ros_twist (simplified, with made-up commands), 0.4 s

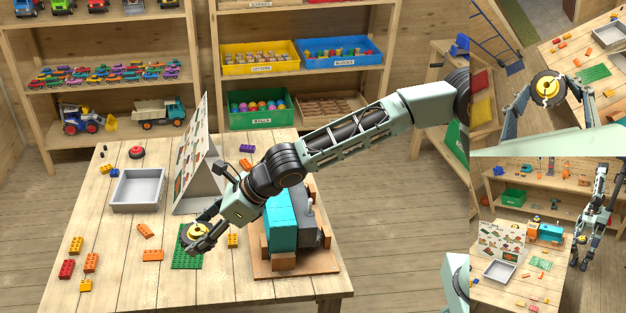R 689 55 320, 68 1 -73, 1 -100 0, 85. Base. Camera 456 718 1015, 17 -80 -57, -98 -17 -5

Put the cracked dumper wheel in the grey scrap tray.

twist: {linear: {x: 0.000, y: 0.000, z: 0.000}, angular: {x: 0.00, y: 0.00, z: 0.00}}
gripper: {position: 0.073}
cmd_vel: {linear: {x: 0.028, y: 0.143}, angular: {z: -0.200}}
